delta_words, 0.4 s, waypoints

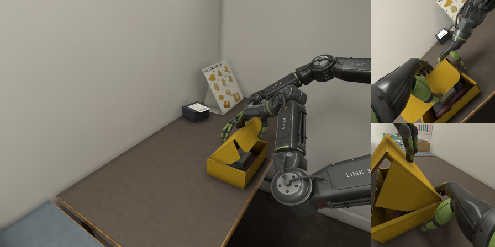R 212 547 856, -7 85 -52, -97 -17 -15, 96, tips 15 -12 123, 21 106 124, 4 107 126, -13 107 122, -28 104 102. L 238 432 754, -12 98 14, 62 19 -76, 68, tips 15 -5 124, 21 -88 125, 4 -88 125, -13 -88 121, -28 -90 109. Base. Camera 1396, -2 46 89, 100 4 0

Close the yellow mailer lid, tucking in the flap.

R right 0t500501501i500500500m500500500r500500500l501500500 L left 4 down 29 away 2 tipaway 0 close 2t500497500i500500500m500500500r500500500l500500500 B500500500
